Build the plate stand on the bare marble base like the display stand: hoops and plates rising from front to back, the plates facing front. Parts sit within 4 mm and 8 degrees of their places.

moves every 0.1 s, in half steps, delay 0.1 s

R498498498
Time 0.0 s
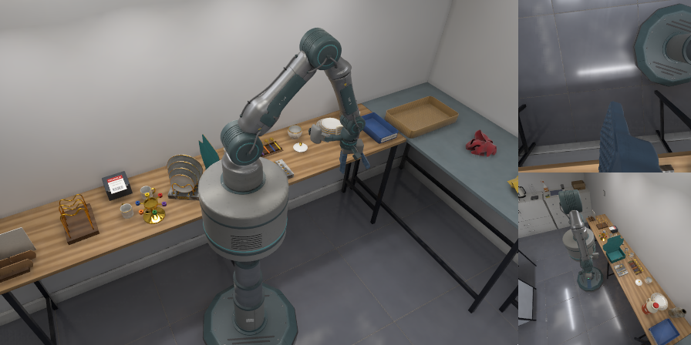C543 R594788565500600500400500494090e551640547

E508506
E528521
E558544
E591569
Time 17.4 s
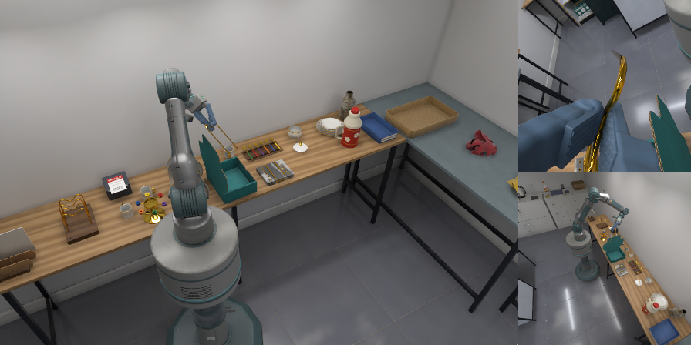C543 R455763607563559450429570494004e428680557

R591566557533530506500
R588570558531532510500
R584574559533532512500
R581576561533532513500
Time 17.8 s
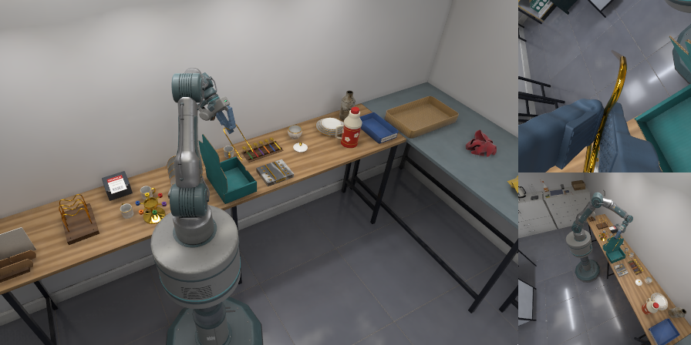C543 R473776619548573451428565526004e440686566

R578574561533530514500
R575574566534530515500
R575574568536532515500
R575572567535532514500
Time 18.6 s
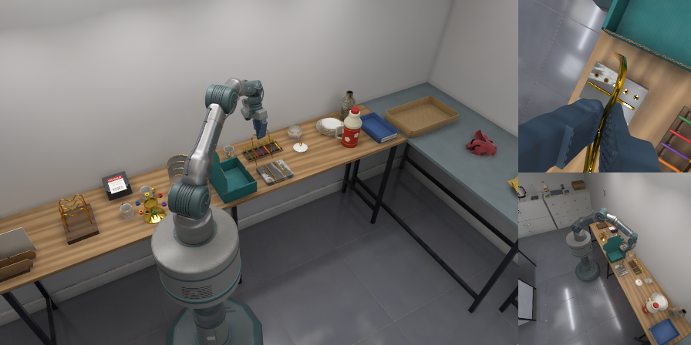C543 R506807646512597477444526579004e468707579

R552568542525520509500
R531552527516512504500
R514536512509506500500
R503518504
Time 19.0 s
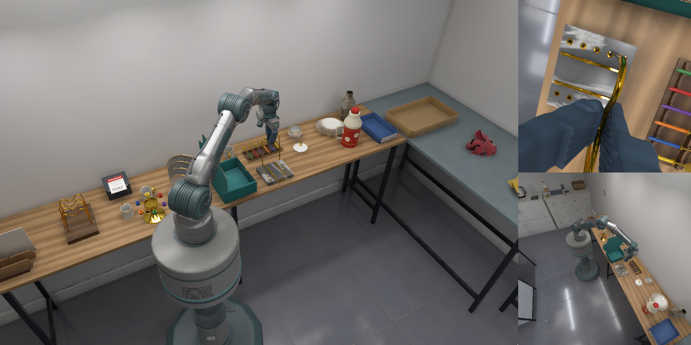C543 R517821656503600492455508589004e478718581

hold
R499496497502500501500
hold
hold
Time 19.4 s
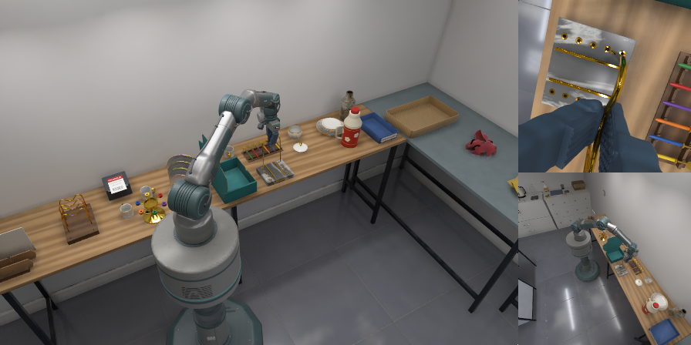C543 R518824656503600494456507590004e478719581

hold
hold
R495496497
R493496496
hold
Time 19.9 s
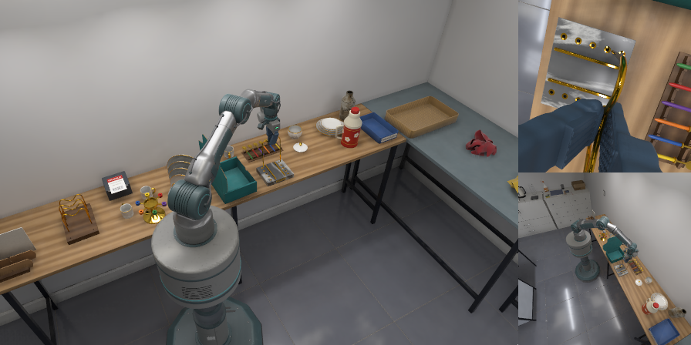C543 R517823656502600494456506590004e478719581

hold
hold
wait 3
R496502509
R492508516498498499500
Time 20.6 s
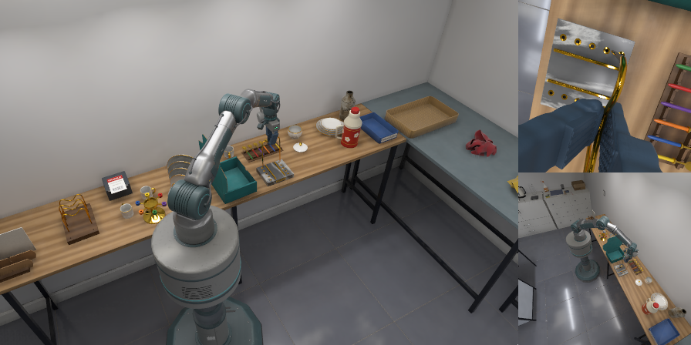C543 R517823656502600494456506590004e478719581

R491508518
R491502513
R495496506
R496496500
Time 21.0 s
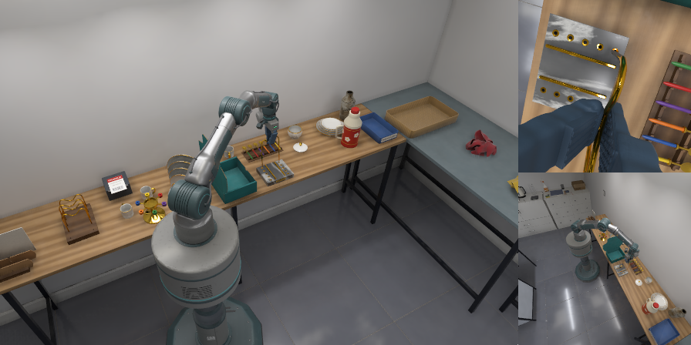C543 R516825660503600493455508589004e478724584

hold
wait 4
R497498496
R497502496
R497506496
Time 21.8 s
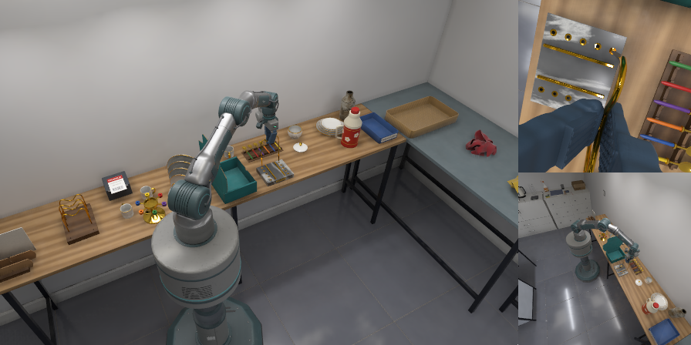C543 R516825660503600493455507589004e477724584

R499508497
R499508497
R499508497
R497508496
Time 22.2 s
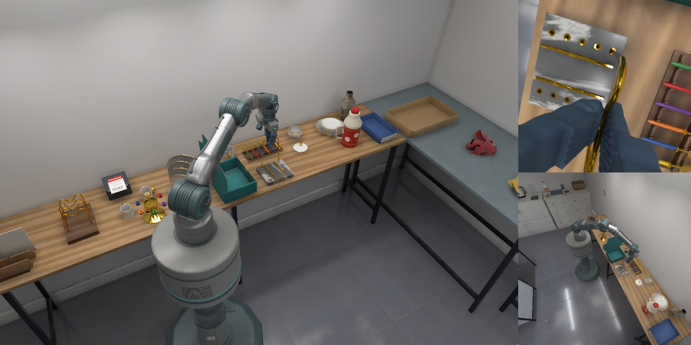C543 R516828660503600493455507589004e478725585

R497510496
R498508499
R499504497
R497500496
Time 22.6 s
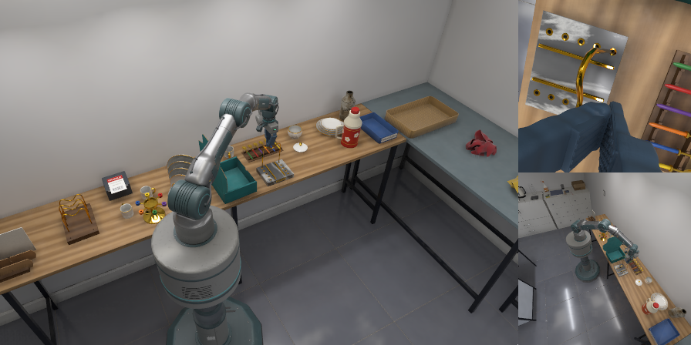C543 R516830660503600493455507589000e478727585

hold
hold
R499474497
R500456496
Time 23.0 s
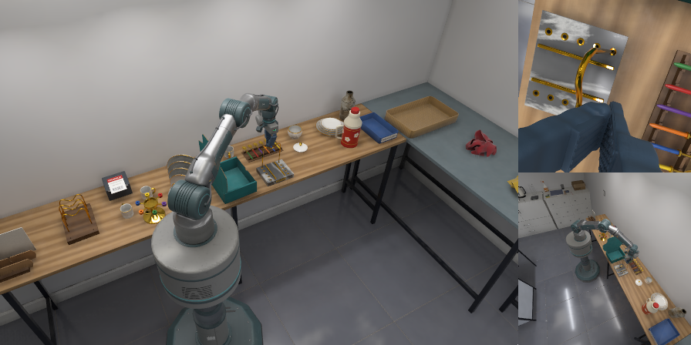C543 R516831660503600493455507589000e478727585

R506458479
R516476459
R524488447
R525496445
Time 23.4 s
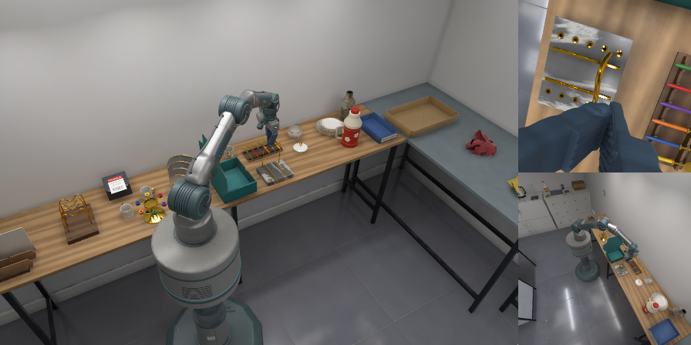C543 R518824656503600493455507589000e478720582

R515514461
R505530480
R497536496
R495528506
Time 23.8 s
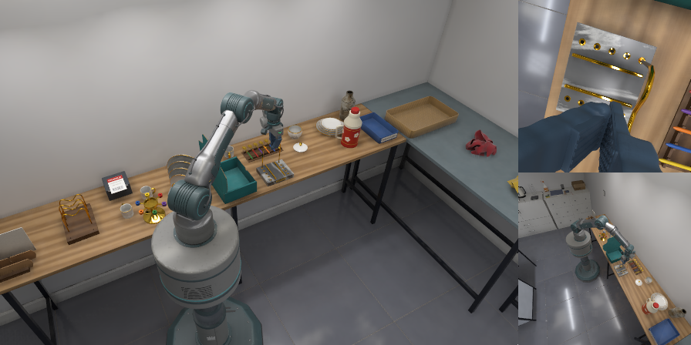C543 R521827649503600493455507589000e481717579

R489512513
R487502518
R487496522
R487498518
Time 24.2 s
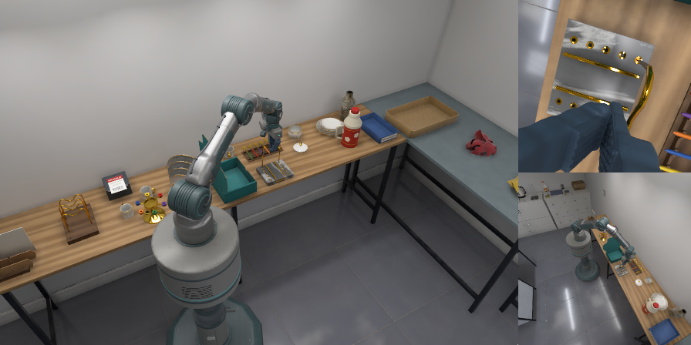C543 R520831651503600493456507589000e480720581

R491498509
hold
R499496497
hold
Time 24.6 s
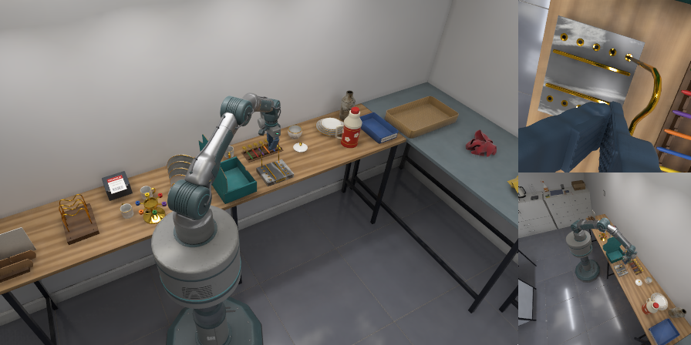C543 R518831654503600493455507589000e480722582

R498492499
R498470499
R496444498500500500520
R488422496500494500500
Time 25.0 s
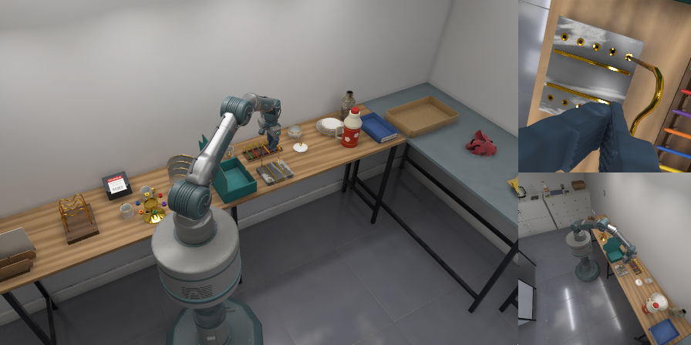C543 R519829654503600493455507589000e479721582

R474412494502488501500
R449406489502476501500
R426406482503466502500
R407414475503458502500
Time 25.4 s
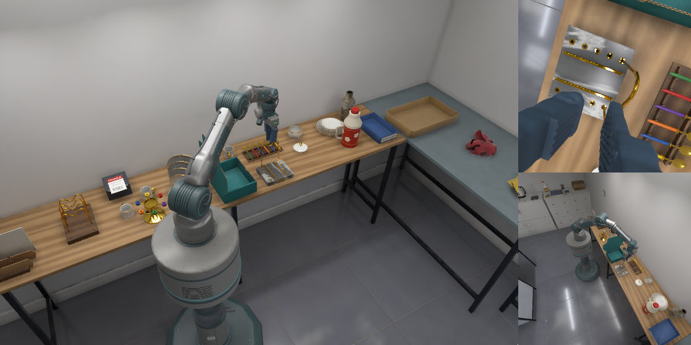C543 R514812654503600495447506585020e475709577

R401422470503456502500
R395434466503454500500
R394440462503454500500
R392446458504454502500
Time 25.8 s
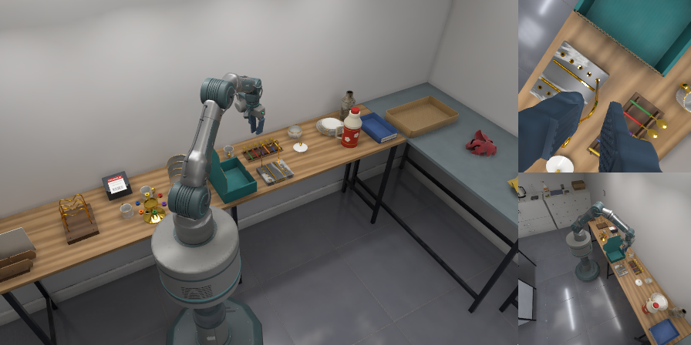C543 R493796648504600499424504564020e462691567

R390450458504454502500
R388456455504454500500
R385460455504456498500
R385466456504456499500
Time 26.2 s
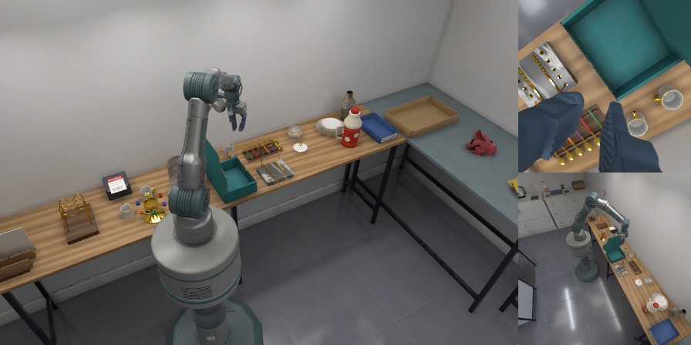C543 R471786639504600504407503536020e450678554

R383470455504454499500
R383476454504454499500
R382480455504456500500
R381486455504456500500
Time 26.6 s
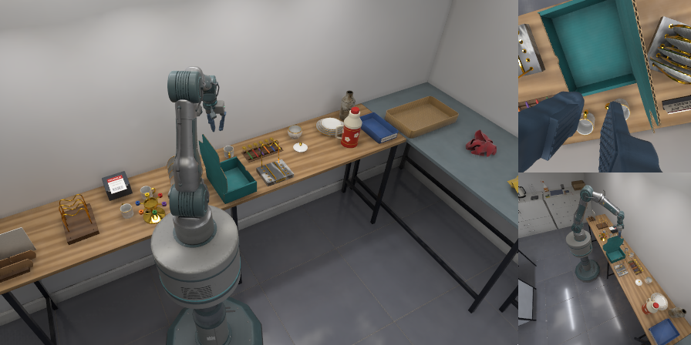C543 R446780630504600509400504503020e440670541

R380492456502456498500
R379500453502456498500
R379506453502456498500
R381512451501456498500
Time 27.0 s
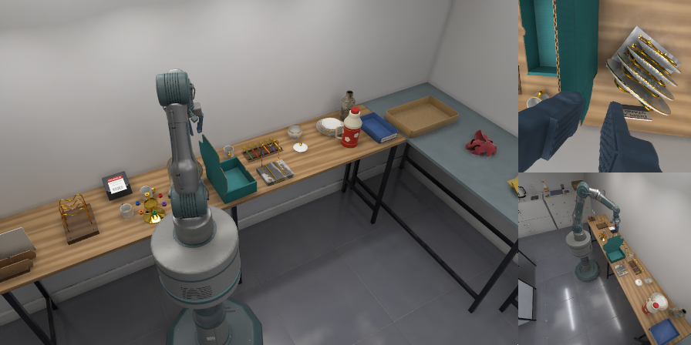C543 R421779621503599512404507472020e433667532

R382516451501458498500
R382522450499458497500
R385526448498460499500
R384532445498460499500
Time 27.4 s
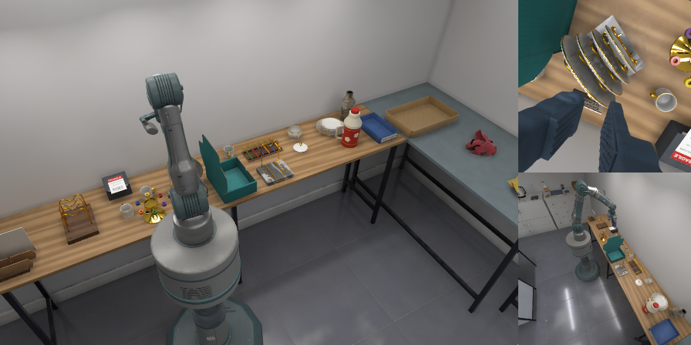C543 R397782610502599514418510444020e426666528

R386534443497460497500
R387534442497458497500
R388534445497458497500
R390536443496458498500
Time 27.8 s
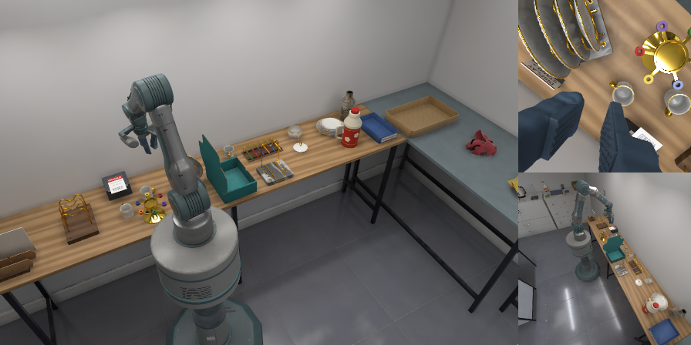C543 R373789599501599513438511422020e416668529

R389534444496460498500
R387532444496460497500
R386532444496458495500
R386532446495458498500
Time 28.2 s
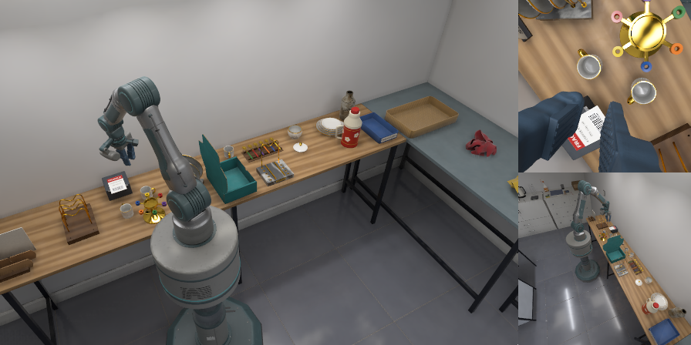C543 R349797587501599512465512407020e403672530

R384530450495458497500
R384530450494458499500
R385530450494458499500
R386530449494458500500
